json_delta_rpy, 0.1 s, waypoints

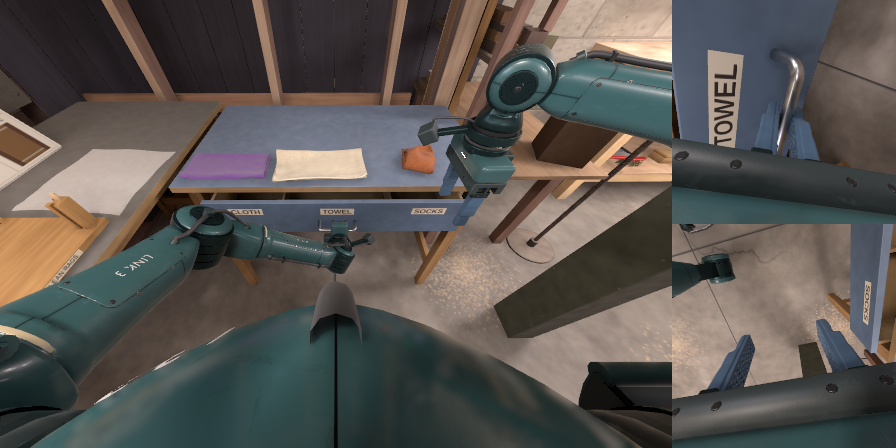R 411 -224 940, -1 -1 -100, 100 1 -1, 70. L 573 -12 660, 85 -2 -52, -52 -1 -85, 12. Base. Head 0 50. Camera 107 0 1243, 64 0 -77, 0 -100 0

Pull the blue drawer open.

{"right": {"position": {"x": -0.6, "y": 0.4, "z": 0.0}}, "left": {"position": {"x": -78.2, "y": -0.6, "z": -2.3}, "rotation": {"roll": -2.2, "pitch": 5.7, "yaw": -3.4}, "grip": 0.00}, "base": {"forward": -0.3, "left": 0.0, "turn_left": 0.0}}
